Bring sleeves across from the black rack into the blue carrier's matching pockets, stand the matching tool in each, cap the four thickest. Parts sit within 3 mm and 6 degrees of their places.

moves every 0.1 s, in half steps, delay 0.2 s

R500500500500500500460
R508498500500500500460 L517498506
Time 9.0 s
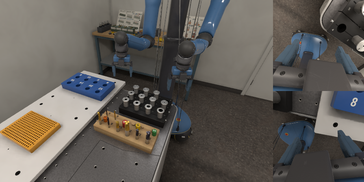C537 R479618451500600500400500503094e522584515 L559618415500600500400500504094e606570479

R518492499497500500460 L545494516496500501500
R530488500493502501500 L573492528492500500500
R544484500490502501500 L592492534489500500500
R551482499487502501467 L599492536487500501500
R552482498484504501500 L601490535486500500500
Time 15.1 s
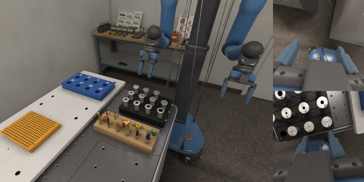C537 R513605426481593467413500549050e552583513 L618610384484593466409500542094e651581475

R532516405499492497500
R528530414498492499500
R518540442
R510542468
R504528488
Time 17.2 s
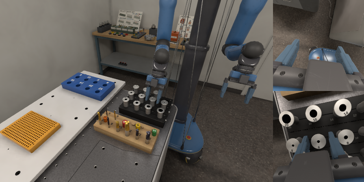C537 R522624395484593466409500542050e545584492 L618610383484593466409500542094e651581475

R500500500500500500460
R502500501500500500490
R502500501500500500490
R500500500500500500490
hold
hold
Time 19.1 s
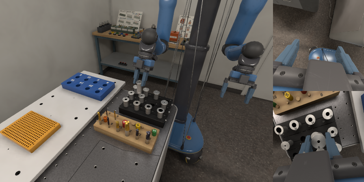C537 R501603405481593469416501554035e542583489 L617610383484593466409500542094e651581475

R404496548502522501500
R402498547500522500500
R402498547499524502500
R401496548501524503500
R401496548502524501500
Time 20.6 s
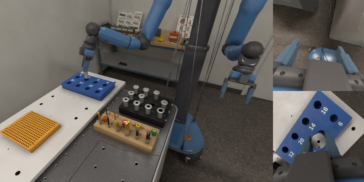C537 R420604444466593486462500592035e511575484 L617610383484593466409500542094e651581475

R446510526501506503500
R471506514
hold
hold
hold
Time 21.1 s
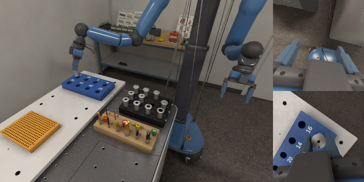C537 R405606451465593488467500594035e500570484 L617610383484593466409500542094e651581475

hold
hold
R501502498
R504508498
R504510498
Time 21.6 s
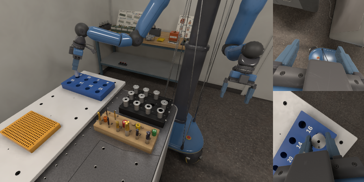C537 R405606451464593488467500594035e500570484 L617610383484593466409500542094e651581475

R503510499
R501506498
hold
hold
R502496501
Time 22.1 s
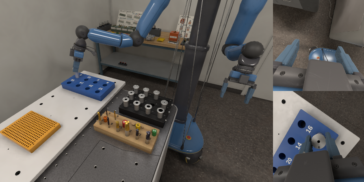C537 R406609451464593488467500594035e501570484 L617610383484593466409500542094e651581475

R502498501
R502514501
R502530501
R500528500
R500516500
R502506501
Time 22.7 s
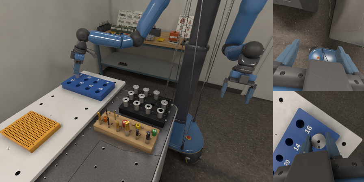C537 R406614451464593488467500594035e501570484 L617610383484593466409500542094e651581475

hold
hold
R502502501501500498515
hold
hold
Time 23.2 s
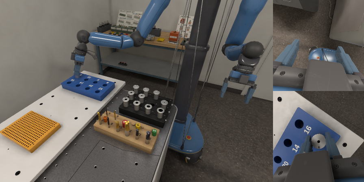C537 R406615451464592488467500594035e502571484 L618610383484593466409500542094e651581475

hold
hold
hold
R500484500
R501458498
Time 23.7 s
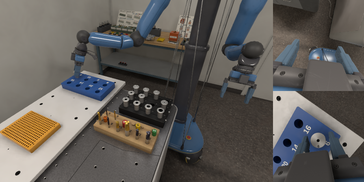C537 R406615451465593488467500594050e501571484 L617610383484593466409500542094e651581475

R514448490500498500500
R539458476500494500500
R564476459500490500500
R582490448500488500500
R589498442498486499500
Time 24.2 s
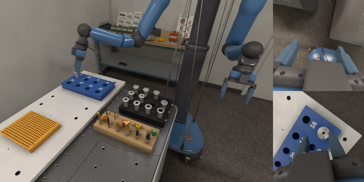C537 R411606447465593487464500593050e503571483 L617610383484593466409500542094e651581475

R593500440498484499500
R591500442500482500500
R591502442500480500500
R591502442500480500500
R591500442500478500500
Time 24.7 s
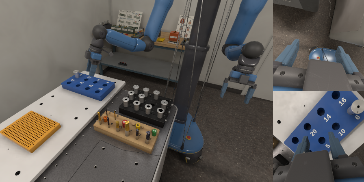C537 R436605431467592481451500587050e518578482 L618610383484593466409500542094e651581475

R593500440498478499500
R593500440498478499500
R591500442499476497500
R590500441501476498500
R591500442500478500500
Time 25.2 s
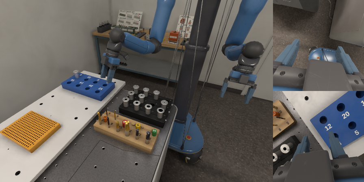C537 R462605415471592475434500575050e529581483 L618610383484593466409500542094e651581475

R593500440498478499500
R593500440498478499500
R591500442498480499500
R591502442498482499500
R590504441500482500500
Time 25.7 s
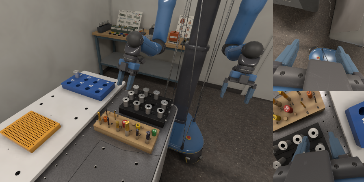C537 R487605399477592469419500559050e536582482 L618610383484593466409500542094e651581475

R588514444500484500500
R585528447498486499500
R568542457499488497500
R541550472501492498500
R518540488
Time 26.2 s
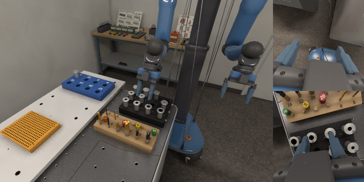C537 R512610383482592466412500547050e540581477 L618610383484593466409500542094e651581475

R507518497498498499500
hold
hold
hold
R498520499
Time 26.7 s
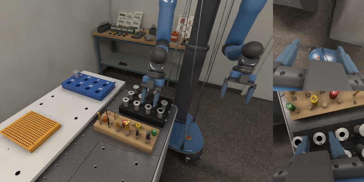C537 R515617381483593466410500544050e542581477 L617610383484593466409500542094e651581475

R498538499
R499536502
R499522502
R500510500
hold
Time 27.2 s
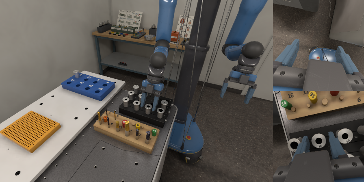C537 R515623381484593466410500544050e542581478 L618610383484593466409500542094e651581475

hold
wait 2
R500500500500500500460
R500500500500500500460
R500500500500500500460
R500500500500500500460
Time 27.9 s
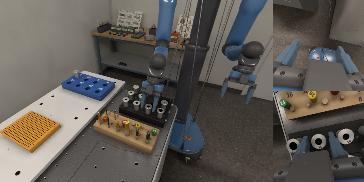C537 R515624381484593466410500544050e542581478 L617610383484593466409500542094e651581475

R499500502500500500465
hold
hold
R500500500
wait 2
R500458500
R496416502500502500500
R483402507500506500500
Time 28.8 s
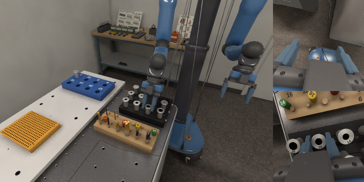C537 R515624381484593466410500544035e542581478 L618610383484593466409500542094e651581475

R467414516500508500500
R440444527499510502500
R416476537499514502500
R404494543500516500500
R400496545500516500500
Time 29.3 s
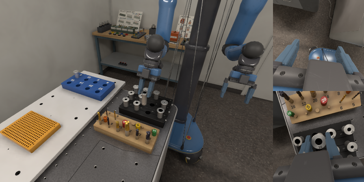C537 R508604384481592467413500549035e539580475 L618610383484593466409500542094e651581475

R402498547500516500500
R403498545499518502500
R403496545501520503500
R403496545502520501500
R403496545500520500500
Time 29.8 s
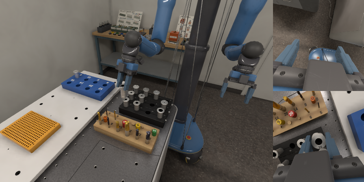C537 R481603396477592470422501562035e533580477 L617610383484593466409500542094e651581475

R402498547499520502500
R400498545501520503500
R403496545502520501500
R403496545500518500500
R403496545499518502500
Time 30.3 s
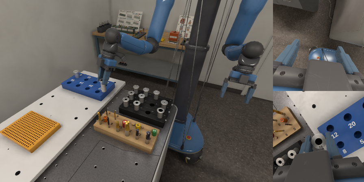C537 R453603409471592475435500576035e523578476 L617610383484593466409500542094e651581475

R403496545499518502500
R403496545500518500500
R403498545502516501500
R403498545502514501500
R405500546499514502500
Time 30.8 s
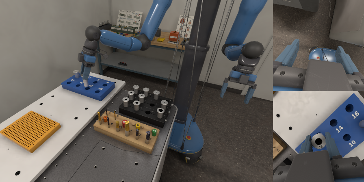C537 R426603421468593480449501586035e509572475 L617610383484593466409500542094e651581475

R409504544499512502500
R427512535500508500500
R450516524
R476510510
R494500501501500503500
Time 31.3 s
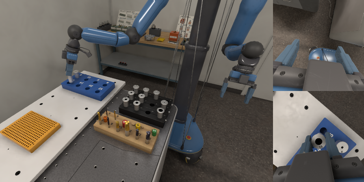C537 R401606433466593484459500591035e493563476 L617610383484593466409500542094e651581475

hold
R504498498
hold
hold
hold
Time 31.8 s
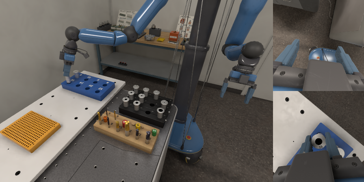C537 R398607434465592485459500591035e491561476 L618610383484593466409500542094e651581475

R500504500
R501508498
R501504498
R502500501
hold
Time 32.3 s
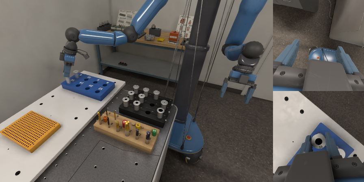C537 R398609434465592485459500591035e491561476 L617610383484593466409500542094e651581475

hold
hold
hold
R501496498
hold
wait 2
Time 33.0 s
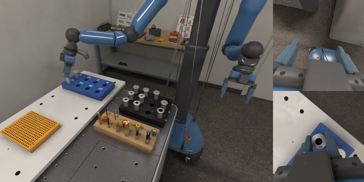C537 R398609434465592485459500591035e492561476 L617610383484593466409500542094e651581475

R502514501
R502530501
R502530501
R502518501
R502506501
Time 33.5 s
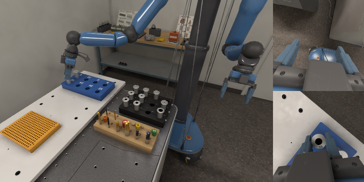C537 R398613434465592485459500591035e492562476 L617610383484593466409500542094e651581475

hold
R502500501
hold
R500500500501500498515
hold
R502500501
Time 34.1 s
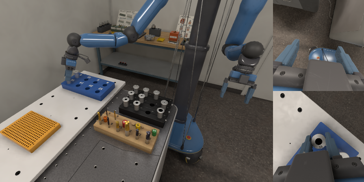C537 R398615434465592484459500591035e492562476 L617610383484593466409500542094e651581475

hold
hold
hold
R500494500
R503468499
R512442496500498500500
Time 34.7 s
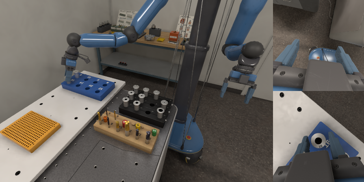C537 R398615434465593485459500591050e492562476 L617610383484593466409500542094e651581475

R542450488500494500500
R575474479500490500500
R599492473500486500500
R606498469500482500500
R609500469498480499500
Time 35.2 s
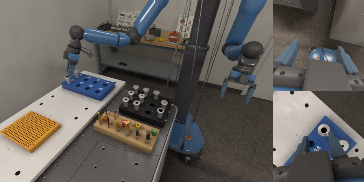C537 R407605432466592483456500590050e498566476 L617610383484593466409500542094e651581475

R608502470498478499500
R608502470501476498500
R609502469501476498500
R611502470500476500500
R611502470500474500500
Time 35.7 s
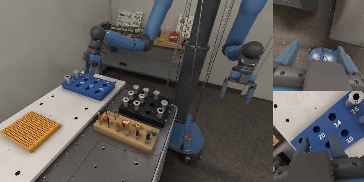C537 R436604424469592477439500579050e517577480 L618610383484593466409500542094e651581475

R611502470501474498500
R608502470499476497500
R608504470498478499500
R608510470500480500500
R604524472501482498500
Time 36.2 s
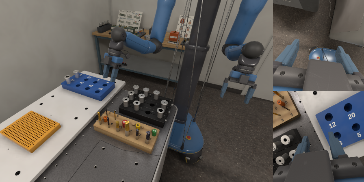C537 R466605416475592471423500564050e532582485 L618610383484593466409500542094e651581475

R594536473499484497500
R567548481498488499500
R536550491
R514534497
hold
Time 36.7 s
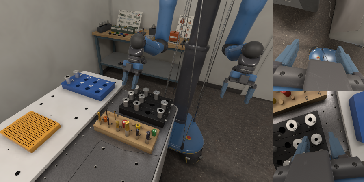C537 R492612409480592467414500551050e542584493 L618610383484593466409500542094e651581475

hold
hold
R502518501
R500536500
R500536500
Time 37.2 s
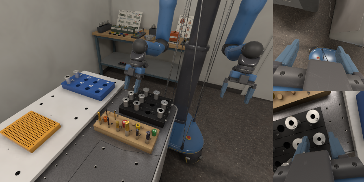C537 R493616408481592467414500550050e543584494 L617610383484593466409500542094e651581475

R500524500
hold
R500502500
hold
hold
